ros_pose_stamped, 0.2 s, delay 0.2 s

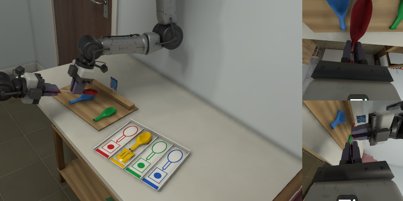R 36 -186 912, 9 94 -34, 3 34 94, 6. L 46 -102 891, -3 -33 -94, 99 -10 0, 13. Base. Camera 861 -503 1470, -59 58 -56, 64 76 11
right_pose: {position: {x: 0.0359, y: -0.1860, z: 0.9117}, orientation: {x: 0.037, y: 0.817, z: 0.574, w: 0.029}}
right_gripper: {position: 0.0059}
left_pose: {position: {x: 0.0457, y: -0.1018, z: 0.8908}, orientation: {x: 0.731, y: 0.661, z: -0.126, w: 0.114}}
left_gripper: {position: 0.0127}
base: {forward: 0.0000, left: 0.0000, turn_left: 0.000}

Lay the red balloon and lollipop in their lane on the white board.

right_pose: {position: {x: 0.0381, y: -0.1636, z: 0.9039}, orientation: {x: 0.037, y: 0.817, z: 0.574, w: 0.029}}
right_gripper: {position: 0.0000}
left_pose: {position: {x: 0.0456, y: -0.1018, z: 0.8908}, orientation: {x: 0.731, y: 0.661, z: -0.126, w: 0.115}}
left_gripper: {position: 0.0000}
